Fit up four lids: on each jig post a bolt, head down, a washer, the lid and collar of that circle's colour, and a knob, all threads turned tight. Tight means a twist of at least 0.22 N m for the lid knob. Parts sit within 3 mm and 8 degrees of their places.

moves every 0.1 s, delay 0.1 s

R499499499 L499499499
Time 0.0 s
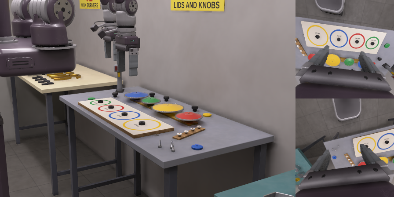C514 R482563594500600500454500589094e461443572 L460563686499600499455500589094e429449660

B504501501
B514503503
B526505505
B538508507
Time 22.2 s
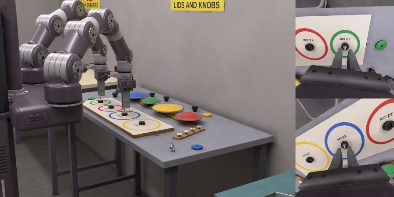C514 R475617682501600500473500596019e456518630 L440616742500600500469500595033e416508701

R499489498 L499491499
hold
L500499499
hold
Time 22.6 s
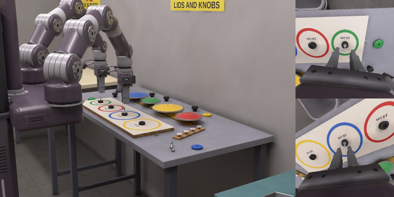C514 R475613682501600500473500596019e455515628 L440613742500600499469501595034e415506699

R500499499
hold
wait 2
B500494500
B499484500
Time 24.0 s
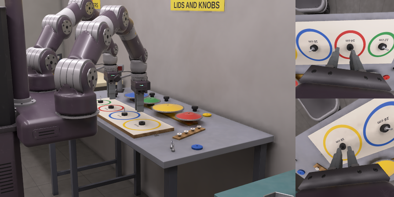C514 R493613645501600500472500596019e472515594 L458613704500600499469501595034e432506665

B496447500
B497456500
B497466500
B498478500
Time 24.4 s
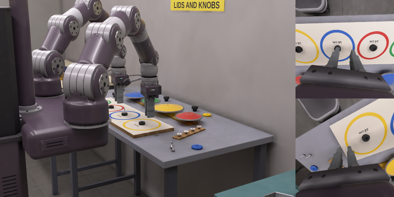C514 R503613625500600500472500596019e482515573 L468613685500600500469500595034e442506644

B499490500
hold
hold
hold
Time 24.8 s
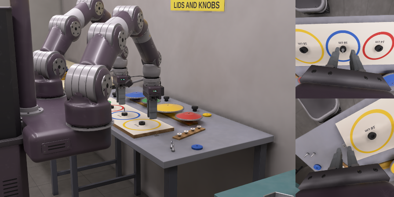C514 R504613622501600500472500596019e485515568 L469613681500600499469501595034e445506639

hold
hold
hold
hold
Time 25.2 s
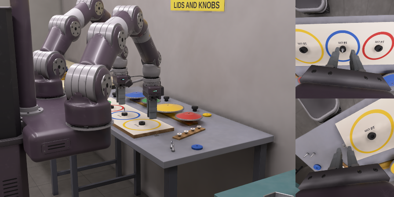C514 R504613621501600500472500596019e485515568 L469613681500600499469501595034e444506639

R504499491 L507499491
R509499480 L517498480
R515499469 L527498469
R519499462 L534499462500499500500
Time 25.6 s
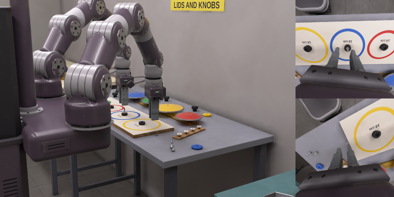C514 R507613616501600500472500596019e486513566 L474613676500600500469500595034e447505637

R521499459 L537499459
R521499459 L537499458
R521499458 L538499457500499499500
R521499459 L538498458
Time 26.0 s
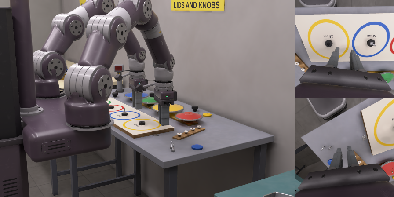C514 R517613599500600501472499596019e491506557 L491613658499600500468500595034e456504627

R521499459 L538498458
R521499458 L538499457499499500500
R521500458 L537499458
R521500459 L538499458
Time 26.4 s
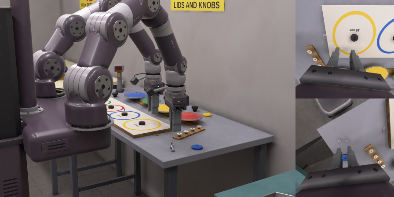C514 R526613581500600501472499596019e497502547 L508613640499600500466499594034e465505617

R520499458 L538499458
R521499459 L537501459499499499500
R520499461 L536506461
R517500465 L532511465
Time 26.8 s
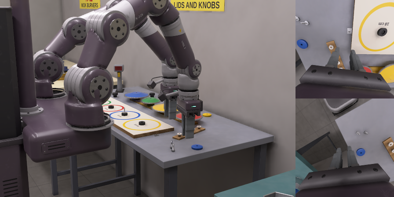C514 R536613563500600501472499596019e502499538 L524613622499600500465500594034e474509607

R512499477 L521514476
R506499489 L510513489500499499500
L503509497
L500504500
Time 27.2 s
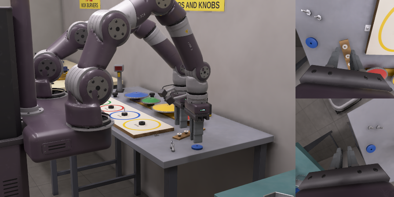C514 R540613554500600501472499596019e505499532 L533619614499600500464499593034e481517601

R499499500
hold
hold
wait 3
R498499501
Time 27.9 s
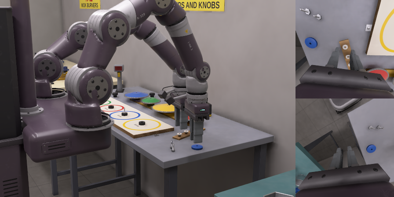C514 R540613554500600500472500596019e505499532 L533620614500600500464500593034e481517602

hold
hold
hold
L498506500
L498513500
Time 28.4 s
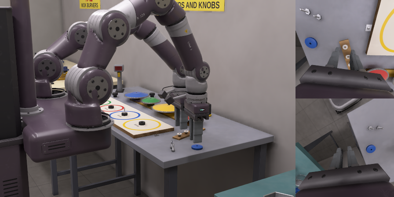C514 R540613555500600500472500596019e505499532 L533620614500600500464500593034e481517602

L499514500
L499512500
L499508500
L499504500
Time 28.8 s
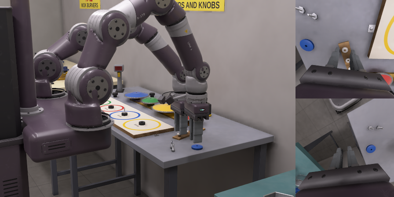C514 R540613555500600500472500596019e505499532 L532626614499600500464500593034e483521602

hold
hold
L499499499500500500479
hold
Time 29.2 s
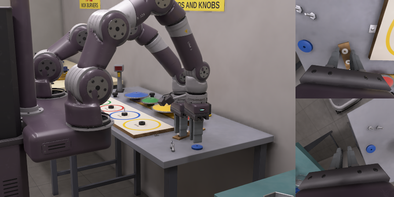C514 R540613555500600500472500596019e505499532 L532627614499600500464500593034e483522602

L499499500
hold
L499498500500500500494
L499493500
R499499500500500500505 L498485501
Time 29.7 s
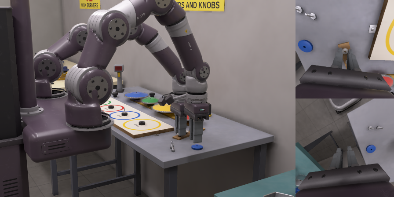C514 R540613555500600500472500596019e505499532 L532627614499600500464500593018e483522602

R498498502500502500500 L494475505
R496498504500505500500 L489469512500499500500
R493498508500509500500 L479474525500497500500
R491499511500514500500 L470483535500496500500
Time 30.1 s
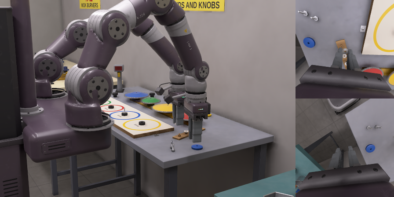C514 R539613556500600500478500597024e505498533 L529616618500600500463500593018e479514603

R490499514500516500500 L465491541500496500500
R490499514500516500500 L463497543500496501500
R490499513500516500500 L463499543500496501500
R490499513501516500500 L463499543501496501500
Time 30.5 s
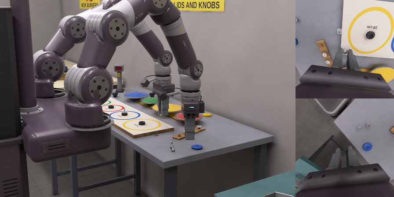C514 R535613562500600500502500600024e503499536 L514613635500600499458501591018e470507612

R490499513501516500500 L463500543501496501500
R490500513500517500500 L464500542501496500500
R490500513500517500500 L463500542501496500500
R490499512500516500500 L463500543501496501500
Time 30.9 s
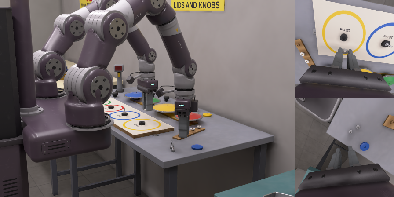C514 R531613568500600500527500596024e500499539 L498613654501600499452501588018e461505623

R490499512501516500500 L463500543500496501500
R490501512501516500500 L464500542500496501500
R490506512500515500500 L465502541501496501500
R491512511500514500500 L468505537501496500500
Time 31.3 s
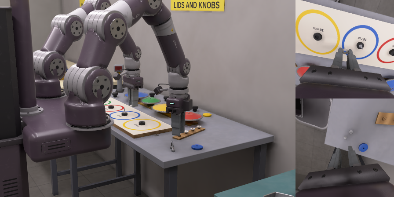C514 R526613574501600500550500586024e498499542 L482613673500600498447501585018e453506633

R494515507501510500500 L478506525
R497514503501505500500 L489506512501499501500
R499509500 L496504504
R500505498
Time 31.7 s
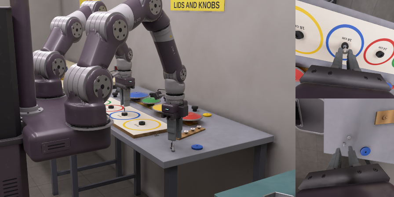C514 R524620577500600500561500579024e499503547 L474616682500600499444501583018e448510640

hold
hold
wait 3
R501499498 L501499497
hold
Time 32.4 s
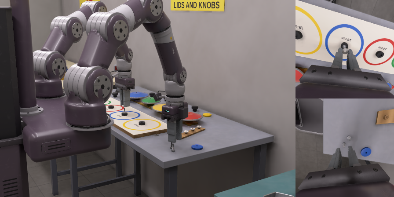C514 R524621577501600500561500579024e499504547 L474616682500600499444500583018e448510640

hold
hold
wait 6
L499500499
L499502499
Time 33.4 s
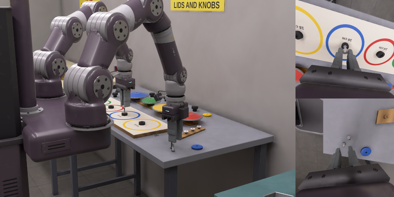C514 R525621576501600500561500579024e499504547 L474616682500600499444500583018e448510640

L499504499
L500504499
L500504499
L500505498
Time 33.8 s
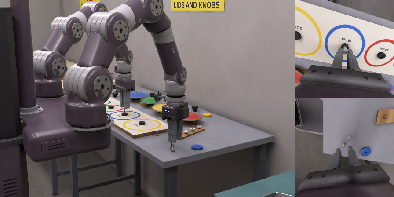C514 R525621576501600500561500579024e499504547 L474619682499600499444501583018e448511641

L500505499
L500504499
L499504499
L499504499
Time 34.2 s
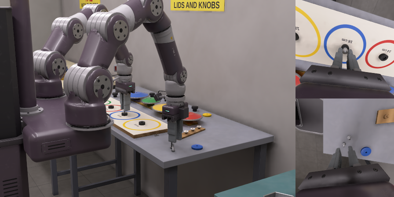C514 R525621576501600500561500579024e499504547 L474621682499600499444500583018e449513641

L500504499
L500504499
L500502498
hold
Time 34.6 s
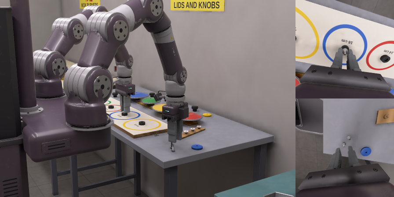C514 R525621576501600500561500579024e499504547 L474624682499600499444500583018e449515642

L499499499
hold
L500499499
hold
R499502499
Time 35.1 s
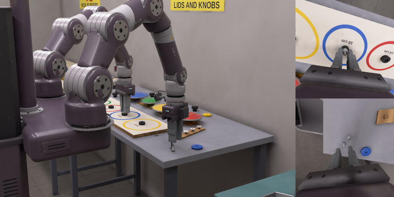C514 R525621576501600500561500579024e499504547 L474624682500600499444500583018e449515642

R499508498500499500500
R500512498
R500513499
R499510499
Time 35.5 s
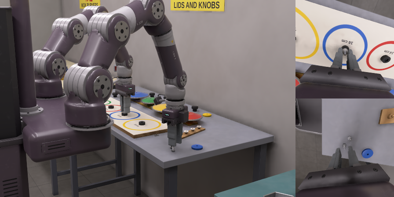C514 R525625576500600500560500580024e500507548 L474624682500600499444500583018e449515642

R499506499
hold
R500500499
R500499499500500500476 L499499499500500499515
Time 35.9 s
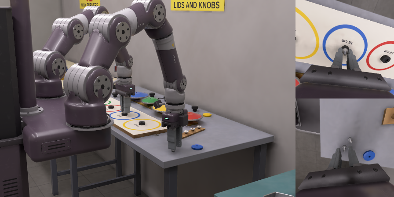C514 R524627576500600500560500580024e501509550 L474624682500600499444500583018e449515642

hold
hold
hold
L500498499
L500494499
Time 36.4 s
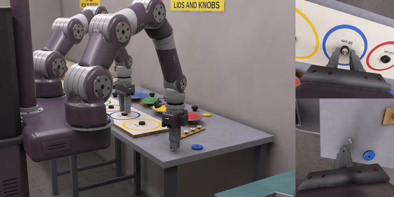C514 R524627576500600500560500580003e501509550 L474624682500600499444501583033e449515642

R500498499 L500490499
R500497499 L500485498
R500494498 L500481498
R499483498 L501483497
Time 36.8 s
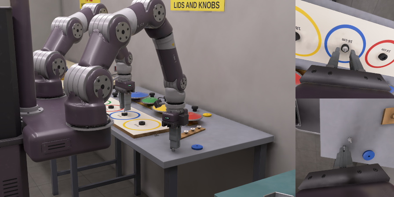C514 R524626576500600500560500580003e501509549 L474619682501600499444501583033e448512641

R500471497 L504488494
R502465494 L515490485
R504466490 L527490474
R505477488 L534493467
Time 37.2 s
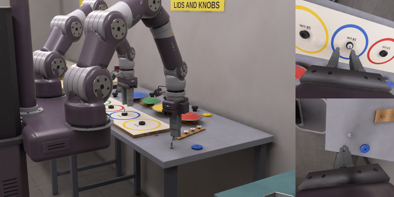C514 R525614575501600500560499580003e498501545 L479614677500600499444501583033e449508638

R505490487 L537497465
R505497487 L538499464500500500500
R505499487 L537499464
R505499487 L536499464
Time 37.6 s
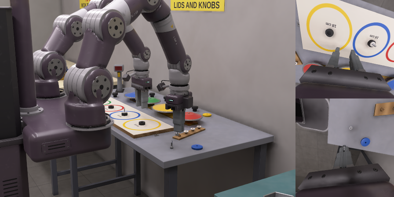C514 R528610569500600500560500580003e497497539 L496613662499600500444500583033e458507629

R505499487 L537499464
R505500487 L537499465
R505500487 L537499464
R505499488 L538499464
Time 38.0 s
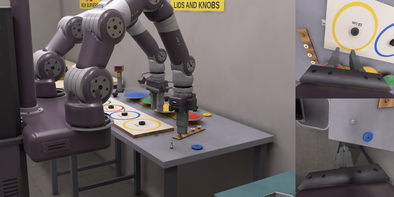C514 R530610564500600500560500580003e498496537 L512613647499600500444499583033e467509620

R505499488 L538499464
R505499487 L537500465
R505499488 L536502465
R504499489 L533508468
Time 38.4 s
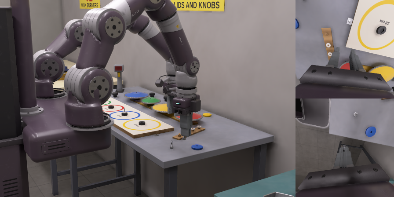C514 R533610559500600500560500580003e500496534 L529613632499600500444499583033e476514612

R503499490 L528514473
R502499494 L518514483
L507512493
R499499499 L502508498
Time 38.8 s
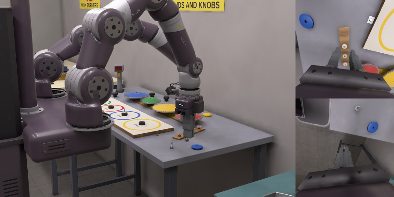C514 R534610555500600500560500580003e501495532 L539618622499600500444499583033e483523606

L500503500
hold
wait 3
R499499501
R498499501 L498500501
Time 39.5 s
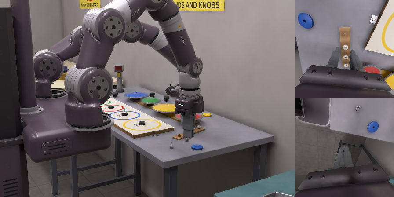C514 R534610555500600500560500580003e501495532 L540620622500600500444500583033e484524606

hold
hold
hold
L499505500
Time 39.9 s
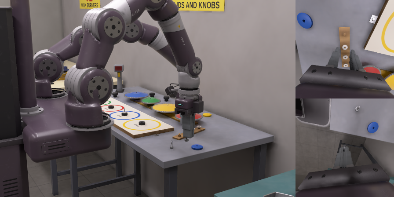C514 R534610555500600500560500580003e500495532 L540620622500600500444500583033e484524606

L499512500
L499514500
L499512500
L499508499
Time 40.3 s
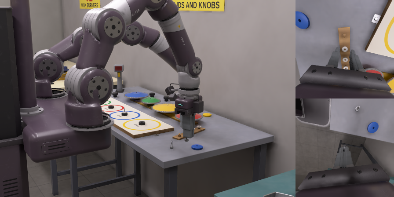C514 R534610555500600500560500580003e500495532 L540624622500600500444500583033e485527606

L499503499
L499500500
hold
L499499500500500500480
